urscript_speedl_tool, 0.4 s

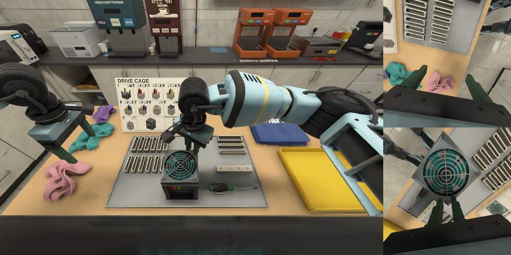R 3 380 263, -1 100 0, -82 -1 57, 20. L -347 343 251, -1 100 0, -1 0 -100, 93. Base. Head 0 46. Camera 587, 0 72 69, 100 0 0

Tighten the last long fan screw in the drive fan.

speedl(in_tool([-0.035, -0.007, 0.015, 0.00, 0.00, -2.08]), a=5) # right
rq_move(209) # right
speedl(in_tool([0.000, 0.000, 0.000, 0.00, 0.00, 0.00]), a=5) # left
rq_move(39) # left
set_base([0.000, 0.000, 0.000])
set_head([0.00, 0.00])
